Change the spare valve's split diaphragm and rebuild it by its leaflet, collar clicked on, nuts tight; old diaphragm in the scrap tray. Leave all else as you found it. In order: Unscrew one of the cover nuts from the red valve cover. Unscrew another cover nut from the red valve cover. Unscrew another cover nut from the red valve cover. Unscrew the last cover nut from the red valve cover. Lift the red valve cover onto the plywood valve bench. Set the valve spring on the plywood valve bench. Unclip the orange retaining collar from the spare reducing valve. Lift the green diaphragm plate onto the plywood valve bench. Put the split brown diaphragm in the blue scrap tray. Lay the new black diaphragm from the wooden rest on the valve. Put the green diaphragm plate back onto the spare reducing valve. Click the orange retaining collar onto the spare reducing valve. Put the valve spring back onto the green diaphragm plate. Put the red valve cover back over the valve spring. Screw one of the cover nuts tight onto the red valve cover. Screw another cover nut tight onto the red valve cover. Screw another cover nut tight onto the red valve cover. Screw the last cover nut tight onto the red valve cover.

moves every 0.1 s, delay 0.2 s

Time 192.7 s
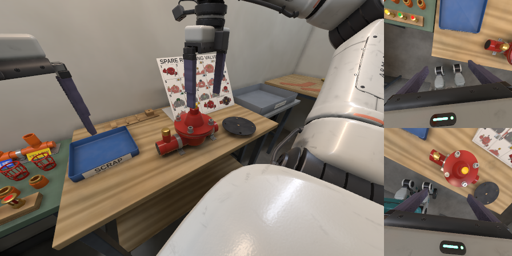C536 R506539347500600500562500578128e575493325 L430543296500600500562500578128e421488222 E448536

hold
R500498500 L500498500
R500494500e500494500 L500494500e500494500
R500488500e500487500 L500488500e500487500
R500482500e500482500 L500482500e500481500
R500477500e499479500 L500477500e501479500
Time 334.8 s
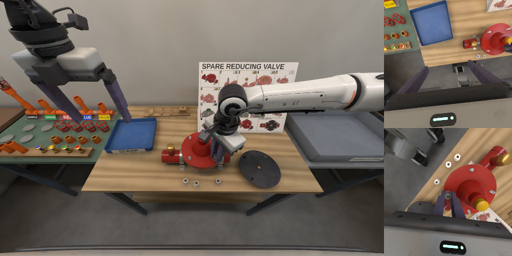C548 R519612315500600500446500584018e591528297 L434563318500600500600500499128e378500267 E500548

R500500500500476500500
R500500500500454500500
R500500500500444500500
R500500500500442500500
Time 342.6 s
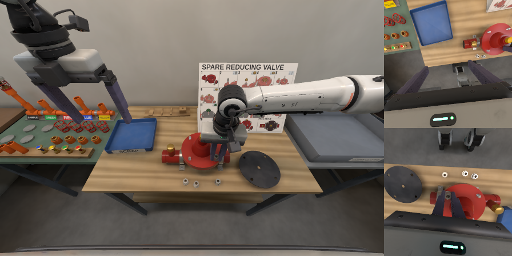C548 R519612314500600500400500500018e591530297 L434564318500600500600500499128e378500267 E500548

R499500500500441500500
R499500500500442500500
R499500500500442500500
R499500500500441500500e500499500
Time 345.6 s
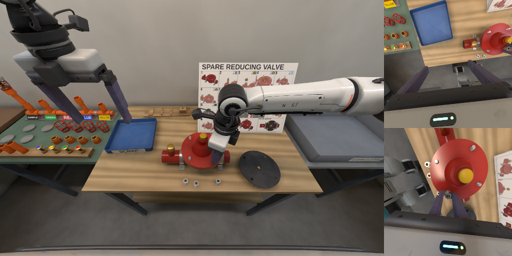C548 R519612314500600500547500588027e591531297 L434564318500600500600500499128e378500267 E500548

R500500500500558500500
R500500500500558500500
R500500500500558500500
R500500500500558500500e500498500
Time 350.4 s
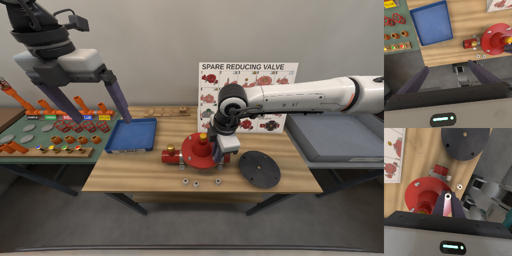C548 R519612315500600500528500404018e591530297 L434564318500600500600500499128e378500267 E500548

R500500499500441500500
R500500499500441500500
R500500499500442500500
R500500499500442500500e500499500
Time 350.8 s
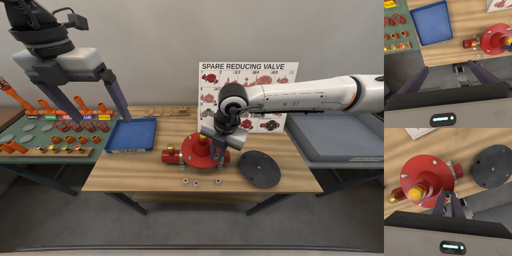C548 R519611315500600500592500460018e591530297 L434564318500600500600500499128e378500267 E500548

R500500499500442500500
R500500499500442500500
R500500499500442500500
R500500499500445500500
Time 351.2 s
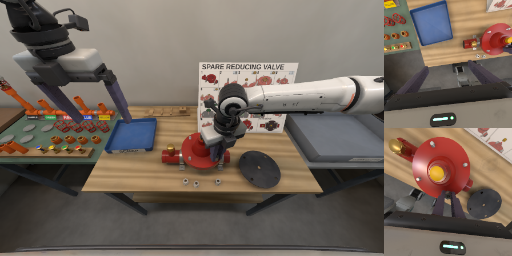C548 R519611315500600500590500544018e591530297 L434564318500600500600500499128e378500267 E500548

R500500499500465500500
hold
hold
hold
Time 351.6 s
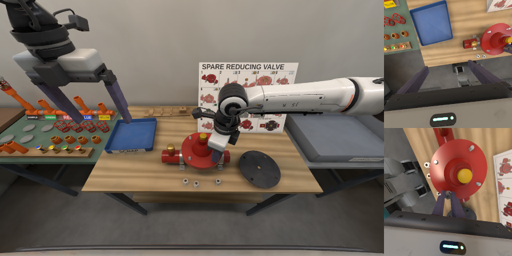C548 R519611315500600500546500589018e591531297 L434564318500600500600500499128e378500267 E500548

R500500499500500500510
R500500499500500500509
hold
hold
R500500501500513500500e499495500
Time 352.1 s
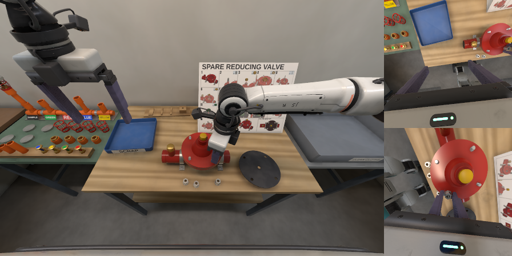C548 R519611314500600500546500589028e591531297 L434564318500600500600500499128e378500267 E500548

R500500501500537500500
R500499500500553500500
R500499500500557500500
R500500500500558500500
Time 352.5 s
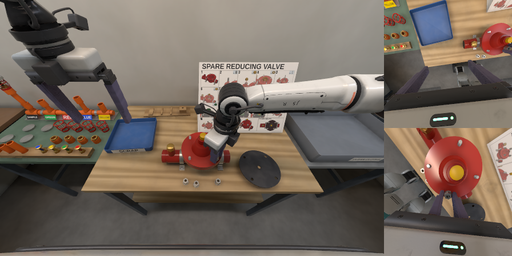C548 R519611314500600500574500567027e591529297 L434564318500600500600500499128e379500267 E500548

R500500500500558500500
R500500500500558500500e500498500
R500500500500559500500
R499500500500559500500
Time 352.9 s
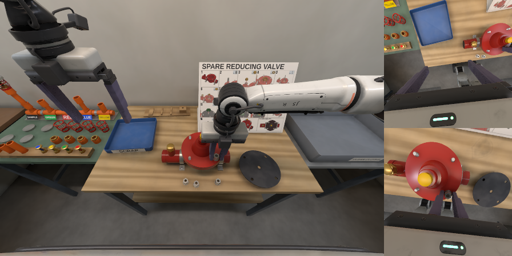C548 R519611314500600500599500488027e591530297 L434564318500600500600500499128e378500267 E500548

R500500500500558500500
R500500501500558500500e499496500
R500500501500558500500
R500500500500558500500
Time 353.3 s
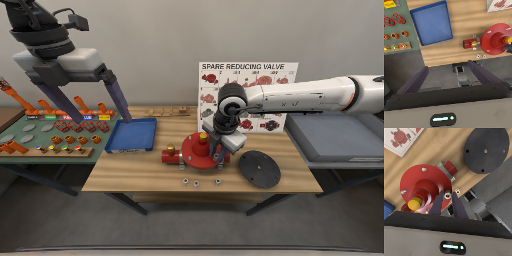C548 R519611314500600500554500416027e591530297 L434564318500600500600500499128e378500267 E500548

R500500499500558500500
R500500500500558500500
R500500500500559500500
R500500500501559500500e499496500
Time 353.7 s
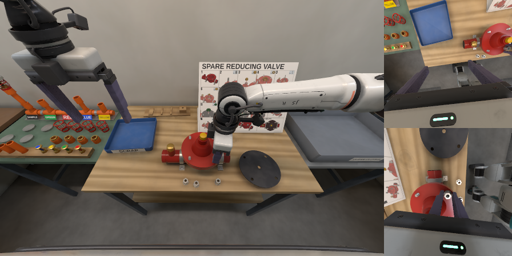C548 R519611314500600500470500404027e591529297 L434563318500600500600500499128e378500267 E500548

R500500500501558500500
R500500500500558500500
R500500500500558500500
R500500500500558500500
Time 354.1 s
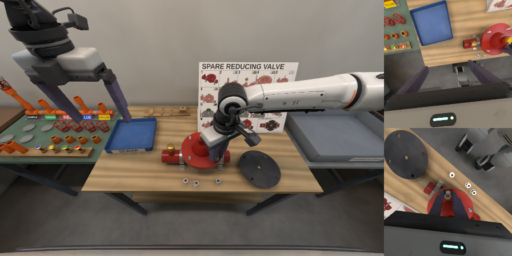C548 R519611314500600500412500452027e591528297 L434563318500600500600500499128e379500267 E500548

R500500500500558500500e500498500
R501500500500558500500
R500500500500558500500
R500500500500546500500
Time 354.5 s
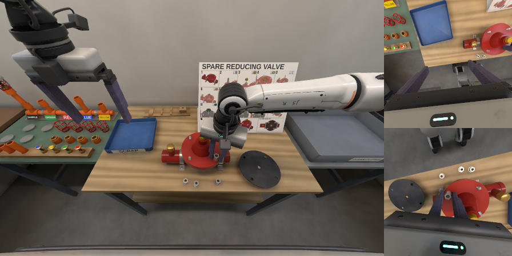C548 R519611315500600500411500546027e591529297 L434564318500600500600500499128e378500267 E500548

R500500500500522500500
R500500500500506500500
hold
hold
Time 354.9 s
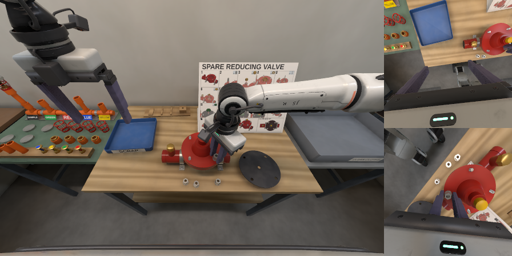C548 R519611314500600500446500584027e591529297 L434564318500600500600500499128e378500267 E500548

R500500500500499500473
hold
hold
hold
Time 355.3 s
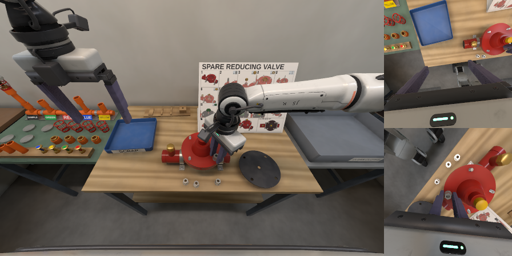C548 R519611315500600500446500584024e591529297 L434564318500600500600500499128e378500267 E500548

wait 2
R500500500500487500500
R500500500500464500500e499497500
R500500500500448500500
R500500500500443500500
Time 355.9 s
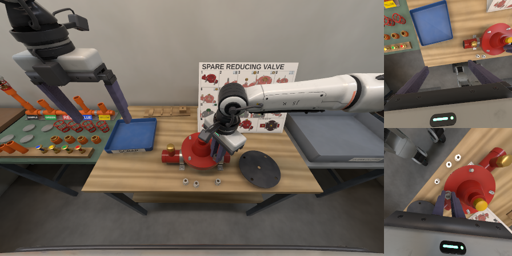C548 R519611315500600500444500583018e591529297 L434564318500600500600500499128e378500267 E500548

R500500500500442500500
R500500500500442500500
R500500500500442500500e500499500
R500500500500442500500
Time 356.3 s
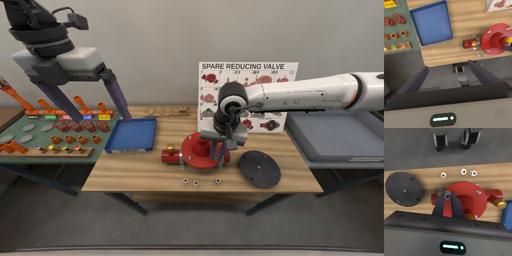C548 R519611314500600500401500511018e591529297 L434563318500600500600500499128e378500267 E500548

R500500500500442500500
R500500500500442500500
R499500500500442500500
R499500500500442500500e500498500
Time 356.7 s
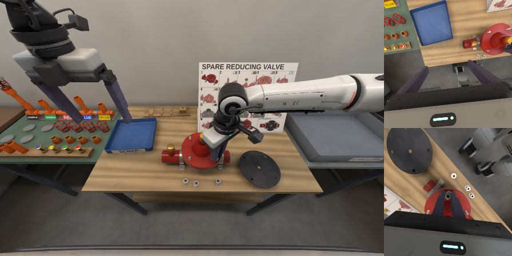C548 R519611315500600500427500431018e591529297 L434564318500600500600500499128e378500267 E500548

R499499500500442500500
R499499499500442500500
R499499499500442500500
R499499499500442500500
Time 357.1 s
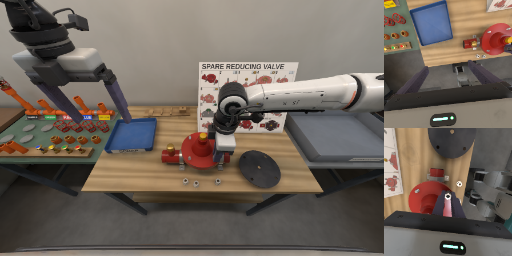C548 R519611315500600500505500400018e591529297 L434564318500600500600500499128e378500267 E500548

R499499499500442500500e500499500
R499499499500442500500
R499499499500442500500
R500499499500442500500
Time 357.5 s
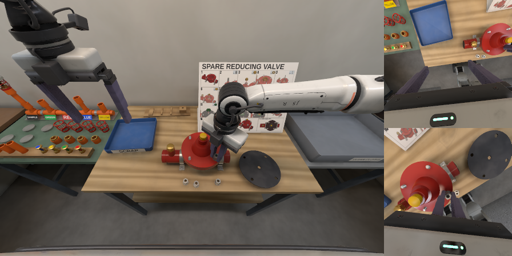C548 R519611315500600500580500439018e591530297 L434564318500600500600500499128e378500267 E500548

R500499499500442500500e499497500
R500499499500442500500
R500499499500455500500
R500500499500478500500
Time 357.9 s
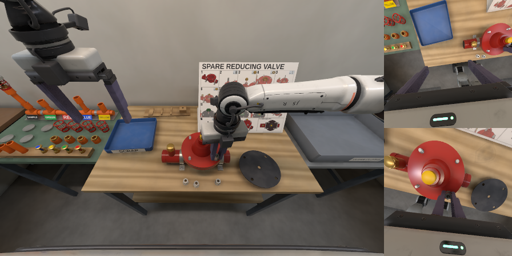C548 R519611315500600500599500511018e591530297 L434564318500600500600500499128e378500267 E500548

hold
hold
R500496499
R499492497499502500500
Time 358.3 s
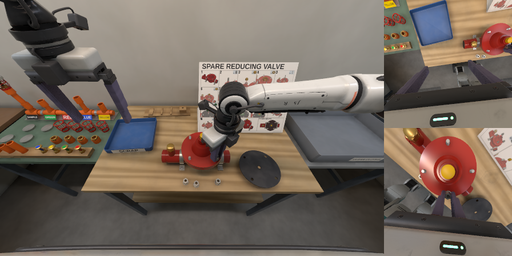C548 R519610315500600500581500559018e591529297 L434563318500600500600500499128e378500267 E500548

R496489490500510500500
R492489482500519500500
R488495473500531499500
R486504468500538500500
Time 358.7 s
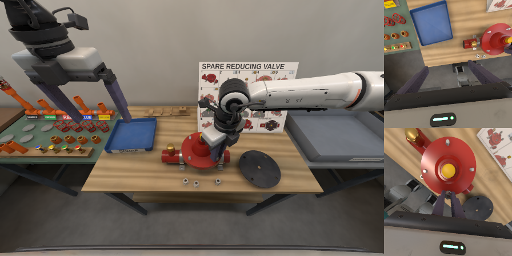C548 R518607313500600500584500554018e591528297 L434563318500600500600500499128e378500267 E500548

R488517473500532500500
R492527481499522500500
R496537491499511501500e492516504
R499543498e495520503
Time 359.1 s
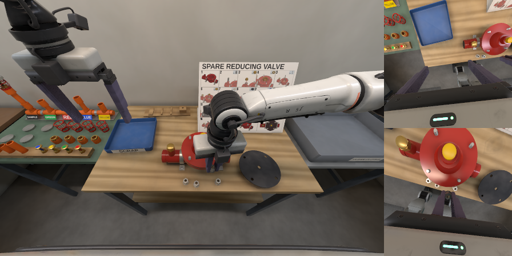C548 R513609301501600501600499510018e587529299 L434563318500600500600500499128e379500267 E500548

R500545502e495526501
R500543503500500500500e495526501 Le500502501
R500534502
R500524501
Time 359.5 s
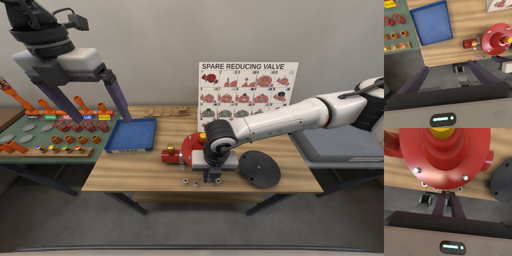C548 R512627299500600499600500500018e584538301 L434564318500600500600500499128e378500267 E500548

R500513501
R500507500
hold
R500500500
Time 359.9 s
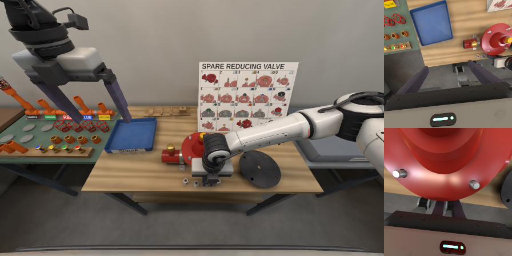C548 R512638299500600499600500500018e582544301 L434563318500600500600500499128e378500267 E500548

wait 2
R500500500500500500511 L500500500500500500460
L500500500500500500460
L500500500500500500460
L500500500500500500460
L500500500500500500460
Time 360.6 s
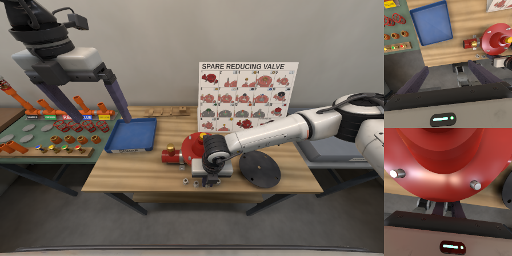C548 R512639299500600500600500500018e582545301 L434564318500600500600500499125e378500267 E500548

L500500500500500500467
hold
hold
R500496500
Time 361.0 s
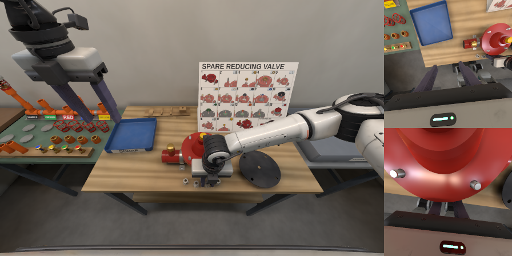C548 R512639299500600500600500500029e582545301 L434564318500600500600500499058e378500267 E500548

R500489499
R500477499
R500464499
R500454499 L501500500
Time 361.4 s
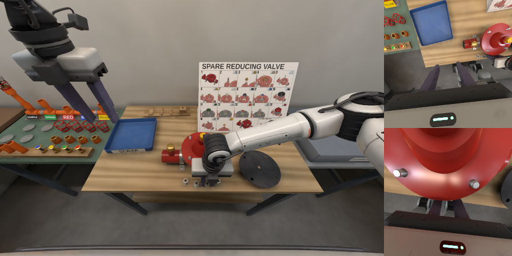C548 R512637299500600500600500500029e583543301 L434564318500600500600500499055e378500267 E500548

R501451498 L502500500
R505452498 L509502500
R511455500 L521505501
R522462501 L534508502
